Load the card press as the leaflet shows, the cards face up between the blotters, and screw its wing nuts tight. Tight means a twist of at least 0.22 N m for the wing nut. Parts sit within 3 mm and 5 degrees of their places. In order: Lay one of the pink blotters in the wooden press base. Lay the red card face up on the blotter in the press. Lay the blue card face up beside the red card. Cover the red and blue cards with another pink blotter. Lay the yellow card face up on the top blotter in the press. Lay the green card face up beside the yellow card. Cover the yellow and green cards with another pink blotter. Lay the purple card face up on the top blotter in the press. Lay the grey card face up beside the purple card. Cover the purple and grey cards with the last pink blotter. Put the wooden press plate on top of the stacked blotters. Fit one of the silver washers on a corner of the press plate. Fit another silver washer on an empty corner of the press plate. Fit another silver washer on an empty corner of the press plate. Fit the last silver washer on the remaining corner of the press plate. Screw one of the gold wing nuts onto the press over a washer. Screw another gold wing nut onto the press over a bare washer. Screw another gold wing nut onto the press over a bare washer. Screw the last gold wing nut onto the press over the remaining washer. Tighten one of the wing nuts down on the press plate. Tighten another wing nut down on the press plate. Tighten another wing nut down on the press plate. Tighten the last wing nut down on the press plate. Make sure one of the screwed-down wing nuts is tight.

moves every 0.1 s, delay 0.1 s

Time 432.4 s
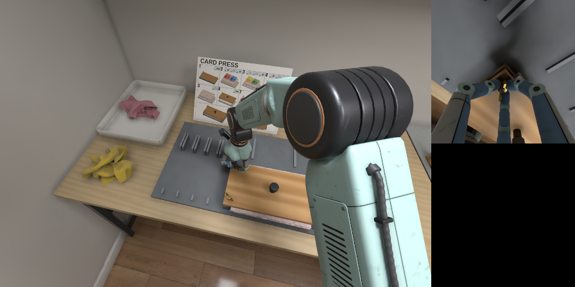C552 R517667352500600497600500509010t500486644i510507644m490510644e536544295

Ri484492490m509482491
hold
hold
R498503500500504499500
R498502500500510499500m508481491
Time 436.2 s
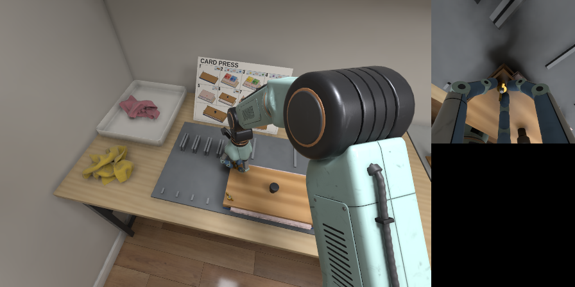C552 R517666352500600498600500507029t500475646i514511644m481513645e536543294

R506482495500493500500t500500501m491500502
R515480489500484500500t500504499i504501501m500501500
R527482480499471500500t500504499m504501499
R537486472499461500500m505500499
R543490466499454500500
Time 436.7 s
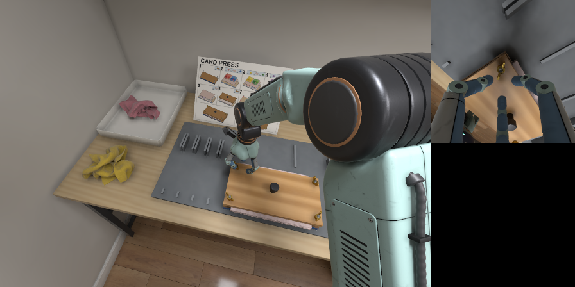C552 R526658345501600498592500538039t500473647i523513646m474514647e542533285

R547493464500449500500
R547495464500449500500m501500500
R548497463499448500500
R548500462499447499500
R547503463499449499500
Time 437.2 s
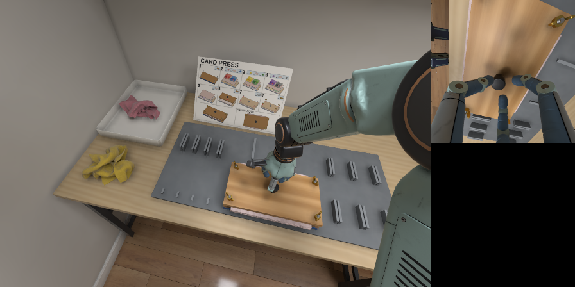C552 R552655326502600500522499597038t500473647i523513646m476514647e554522272

R548504463499448499500
R546506465499450499500
R543509467499453500500
R536509473500461500500
R524508482500474499500
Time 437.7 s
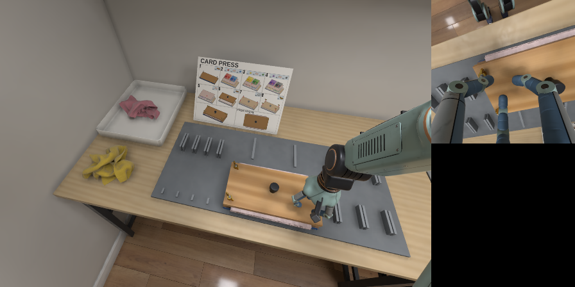C552 R574658309501600502442499581038t500473647i523513646m476514647e563519266

R514506490499485499500
R506503496499494499500
hold
hold
R500505501500499500500
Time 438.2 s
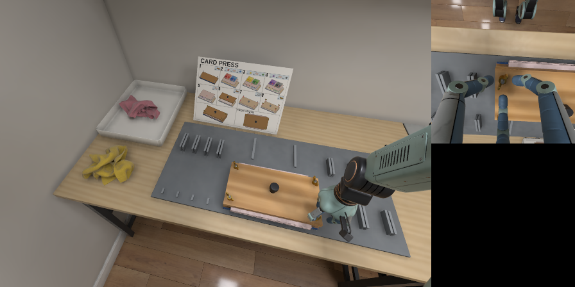C552 R581660304501600502423500563038t500473647i523513646m476514647e566520266

R501510502
R501513502
R500513501
R500508500
hold
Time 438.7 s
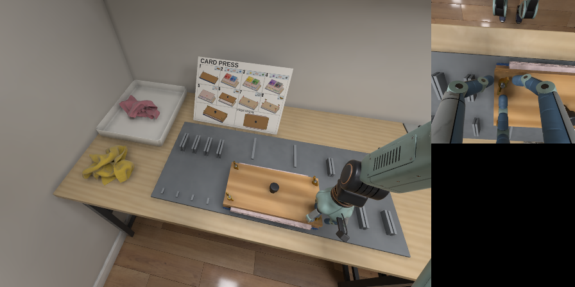C552 R582665304501600502422500563038t500473647i523513646m476514647e568523270

hold
Rt500505500i496498500m504498500
hold
Rt500505500i496498500m505497500
Rt500503499i496498499m504498499
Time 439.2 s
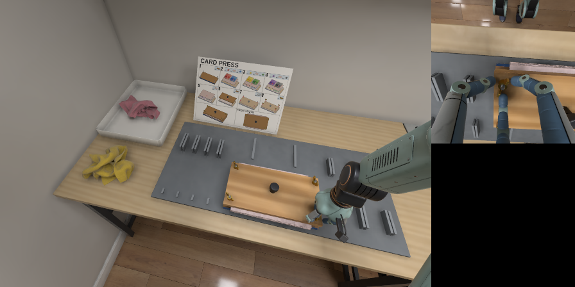C552 R582666304501600502422500563030t500478646i520511646m480512647e568523271

Rt500508497i490494496m510494496
R500501500t500503499i496498498m504498498
R500503500t500506498i493496497m508495497
R500503500t500496502i505503503m495503503
R500502500m494503503
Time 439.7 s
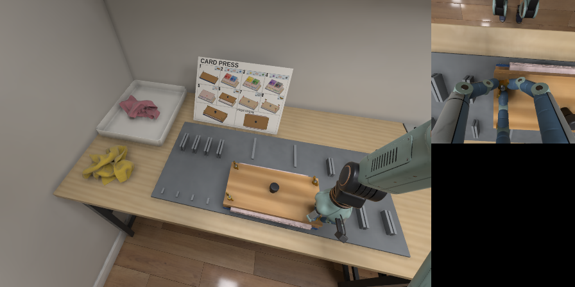C552 R582666304501600502422500563016t500483645i513508644m487508645e568524271

R500502500t500495502i507503503m492504503
Rt500498501i503501501m497501501
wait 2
Ri503501501
R500502500
Rm499500500
Ri503502501
hold
Ri504502501
hold
Rt500505500i498498501m504497500
Ri497498501
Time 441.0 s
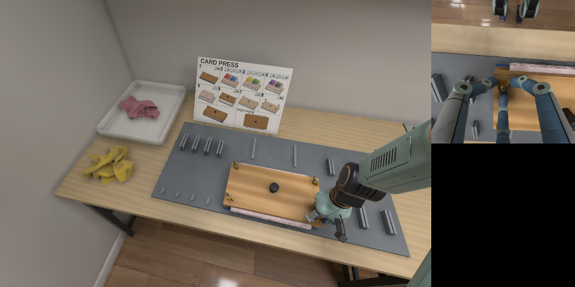C552 R582667304501600502422500563026t500479647i518510646m482511647e568524272

R500503500t500505500m505497500
Rt500505500i496497500m505498500
R501502501t500500499i496497500m505498500
Rt500499500i496497500m505497500
Ri499500500m505496500
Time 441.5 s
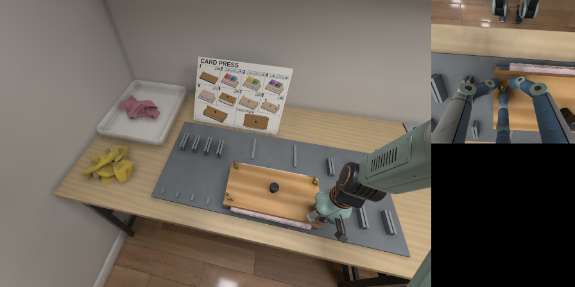C552 R582666304501600502422500563016t500483647i514508647m488508647e568524272

Ri500501500m505496499
Rm506496499
Rt500504498i495498498m505496497
Rt500510495i487493493m512492492
Rt500516492i481489488m519488486
Rt500516492i480488487m521487485
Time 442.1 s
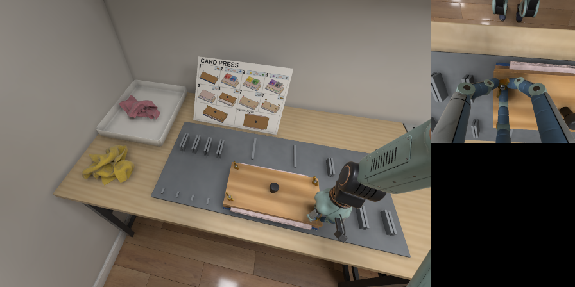C552 R582667305501600502422500563011t500484646i512507646m491506646e568524272

Ri481488488m520488486
hold
Rm519488487
hold
R499501498500511500500
R499502498500531501500
R499502497500546501500i486485489
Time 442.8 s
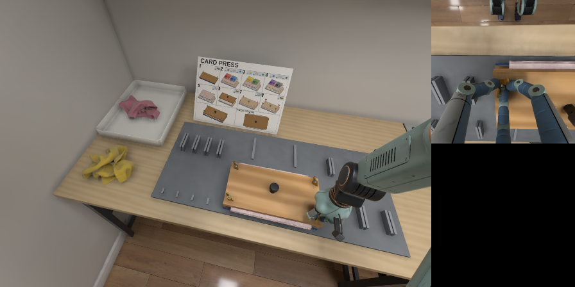C552 R582667305502600502436499577009t500485646i508509645m493505646e568524272

R499502497501551501500
R498503497501551501500
R497503498501551502500i487483490
R497503498501551502500
R496502499501550501500
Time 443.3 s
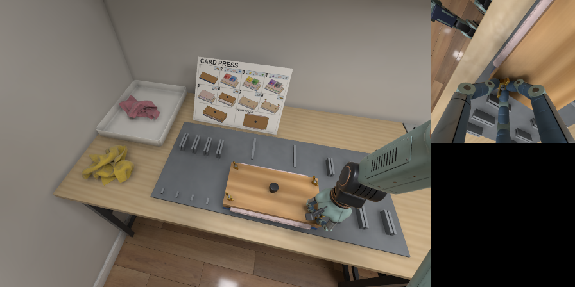C552 R582667305502600502516497599009t500485646i509509645m493506646e568524272

R496502500501551501500i487482488
R496503500501552502500
R496503501501552502500
R496502501501551501500i484487488
R496502502501551501500
